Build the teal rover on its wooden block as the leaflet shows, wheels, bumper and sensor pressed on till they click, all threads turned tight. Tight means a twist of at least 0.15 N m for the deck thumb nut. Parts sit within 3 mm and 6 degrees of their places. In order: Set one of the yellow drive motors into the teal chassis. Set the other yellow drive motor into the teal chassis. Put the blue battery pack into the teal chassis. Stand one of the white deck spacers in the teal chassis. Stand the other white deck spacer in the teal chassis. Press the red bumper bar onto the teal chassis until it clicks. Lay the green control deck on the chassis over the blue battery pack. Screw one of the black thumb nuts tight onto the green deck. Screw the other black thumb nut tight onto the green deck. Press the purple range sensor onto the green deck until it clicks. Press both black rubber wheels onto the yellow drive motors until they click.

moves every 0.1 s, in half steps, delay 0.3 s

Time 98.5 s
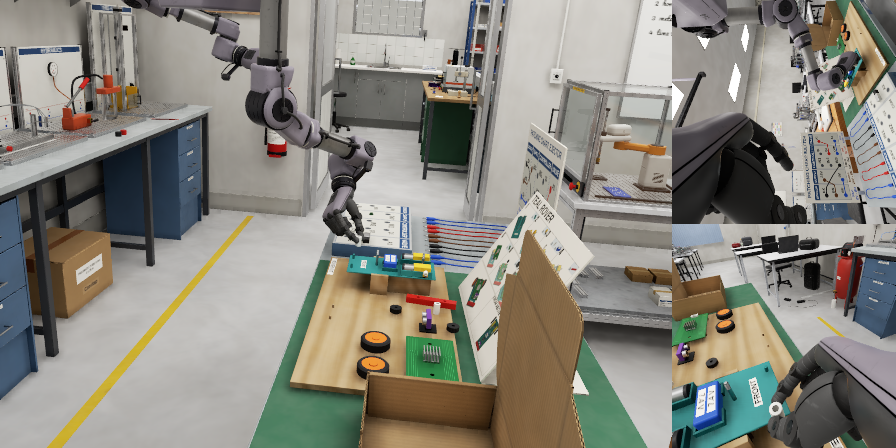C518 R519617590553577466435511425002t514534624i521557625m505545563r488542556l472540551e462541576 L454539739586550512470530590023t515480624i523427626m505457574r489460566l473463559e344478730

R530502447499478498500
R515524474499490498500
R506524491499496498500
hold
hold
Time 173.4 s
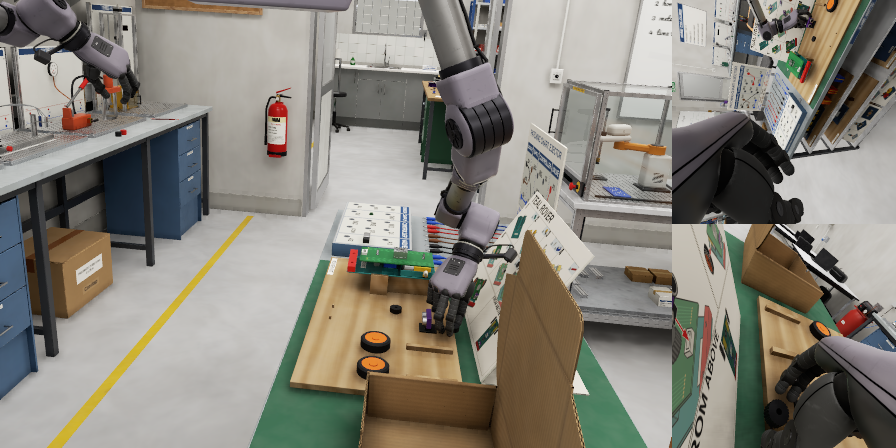C518 R566639520498600497441497420039t515520624i523573625m505574625r489540566l473538560e559532494 L378539577490577564401489499024t515473624i522434625m505433625r489460566l473462559e334485475

Rt500504500i500495500m500495500
Ri500495500m500495500
Rt500504500i500495500m500495500
Rt500504500i499495500m500495500
Rt500499500i500500499m500495500
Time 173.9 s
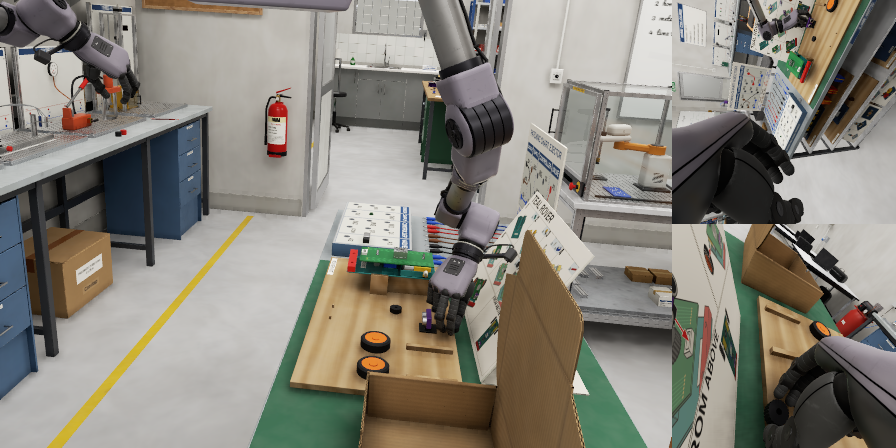C518 R566639520498600497441497420025t515526624i522566625m505566625r489540566l473538560e559532494 L378539577490577564401489499024t515473624i522434625m505433625r489460566l473462559e334485475

Rm500495500
Rt500506499i500496499m500499499l500500499
Rt501514497i499492499m500498498r500500497l500500497
Ri499493499
Rt501513497i499493498m500496498r500500497l500500497
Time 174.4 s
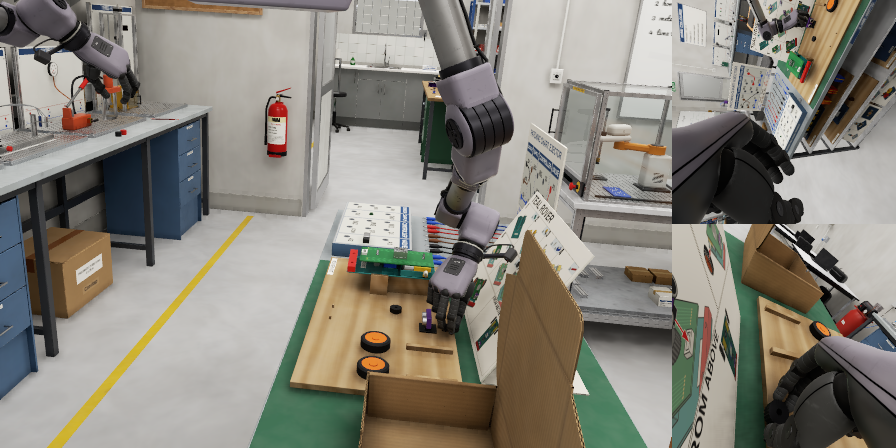C518 R566639520498600497441497420022t515526625i522564625m505560626r489540566l473538560e559532494 L378539577490577564401489499024t515473624i522434625m505433625r489460566l473462559e334485475

Rt501513497i499492498m500495498r500500497l500500498
Rr500500497l500500498
Rt502514496r500500497l500500498
R500498500i499491497r500501497l500500498
R501482502l500501498
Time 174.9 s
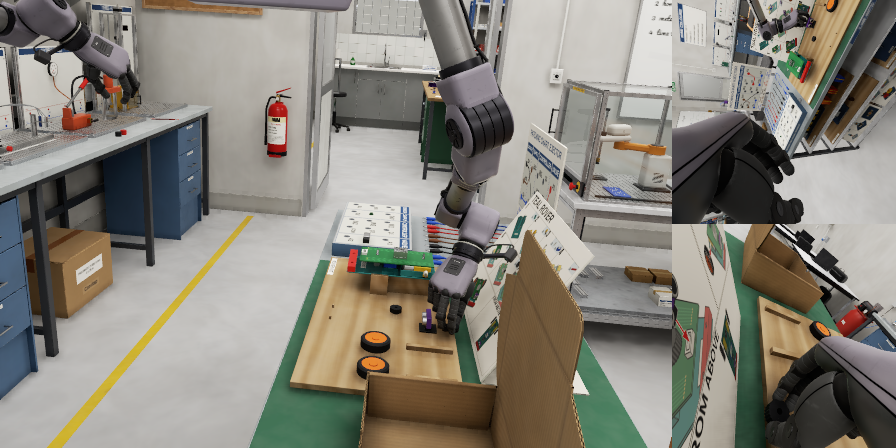C518 R566639520498600497441497420019t514528624i522563626m505561625r489540562l473538556e559532494 L378539577490577564401489499024t515473624i522434625m505433625r489460566l473462559e334485475

R501462504t503514496m500494498r500501497l500501498
R496444525502504499500t503515496r500501498l500501498
R490438550500510500500t503517495i499490497
R488440577500514500500t502518495i499489497r500501499l500501499
R485446594501518502500r500501499
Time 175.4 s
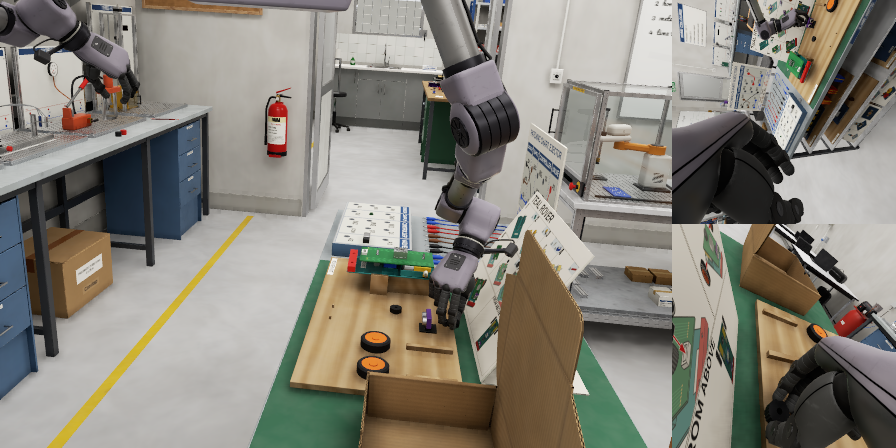C518 R566633521498600497441497420018t515529624i522563626m505561625r488541557l473538553e563529490 L378539577491577564401489499024t515473624i522434625m505433625r489460566l473462559e334485475

R481454602501520502500m500494497l500501499
R483458603500520500500
R481464604500520500500
R482468606500520500500
R482474606500520500500
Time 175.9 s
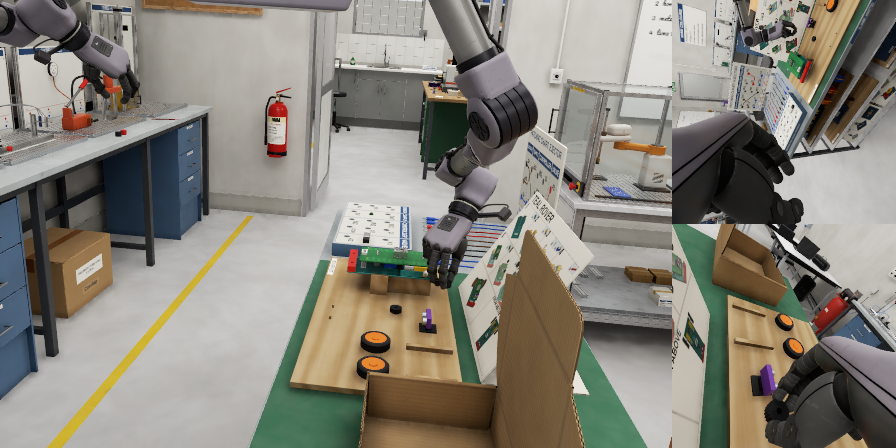C518 R562620540498600498431498428018t515529624i522563626m505561625r488543556l472540551e568527496 L378539577490576564401489499024t515473624i522434625m505433625r489460566l473462559e334485475

R483482598500520500500
R487500572500514500500
R491516544500508500500
R493518518
hold
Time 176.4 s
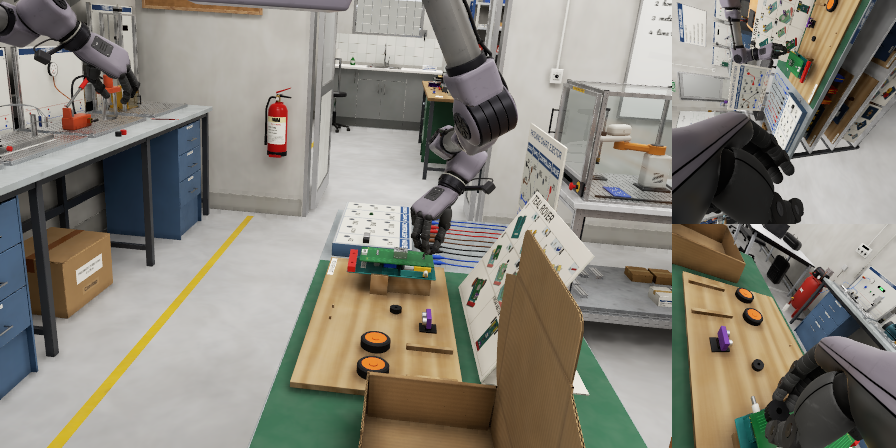C518 R557612569498600498418498443018t515529624i522563626m505561625r488543556l472540551e563531518 L378539577490576564401489498024t515473624i522434625m505433625r489460566l473462559e334485475

hold
hold
R500502500501502502500
R498504501
R498508501t503517495i499488496m500495498
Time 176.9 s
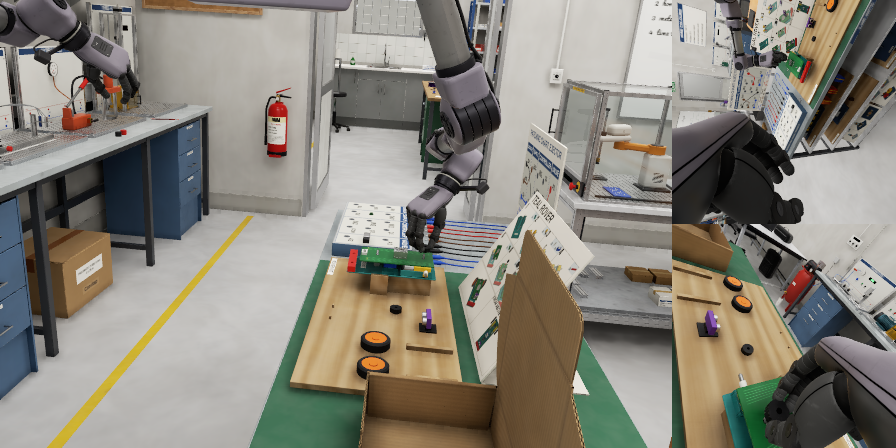C518 R556615573498600498417498444018t515529624i522563626m505561625r488543556l472540551e561531521 L378539577490577564401489499024t515473624i522434625m505433625r489460566l473462559e334485475

R498512501
R500516500
R500516500
R500510500
hold
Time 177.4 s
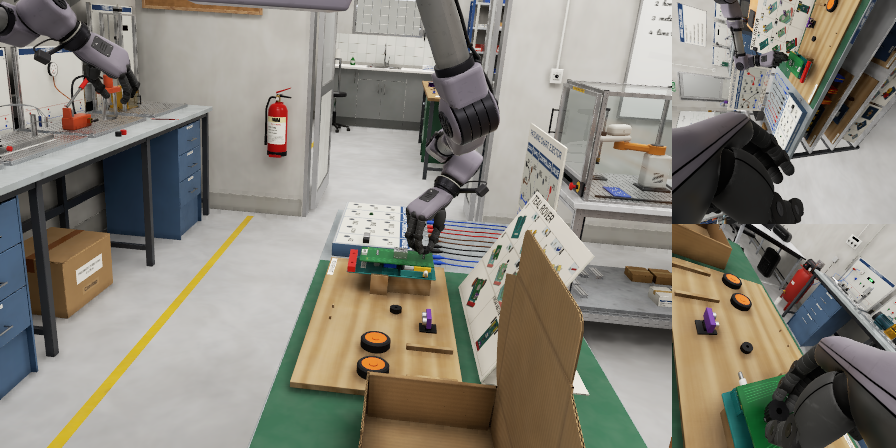C518 R556617573497600499416497445018t515529624i522563626m505561625r488543556l472540551e560532522 L378539577490576564401489499024t515473624i522434625m505433625r489460566l473462559e334485475

hold
R500500500502510496500
R500500500502524493500
R500500500502550496500
R500500500502574499500
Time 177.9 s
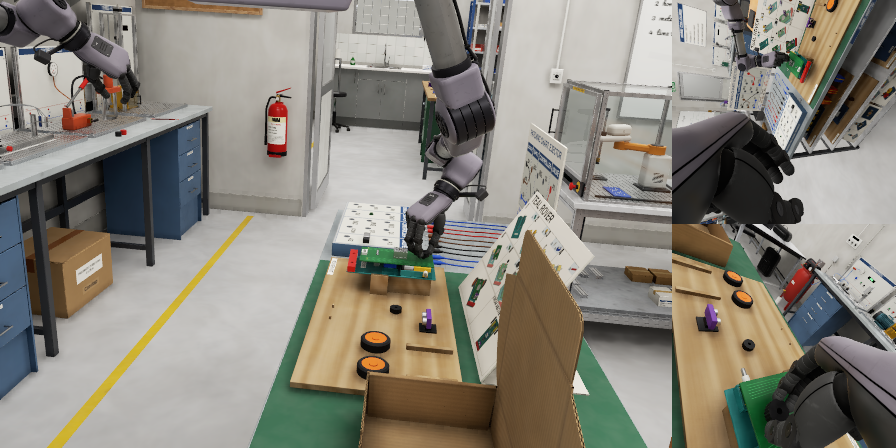C518 R556619573497600499416497446018t515529624i522562626m505561625r488543556l472540551e560532522 L378539577490576564401489499024t515473624i522434625m505433625r489460566l473462559e334485475

R502500499500588500500
R500500497500592500500
R500502497503592500500
R500502497503592500500
R500500500502592499500
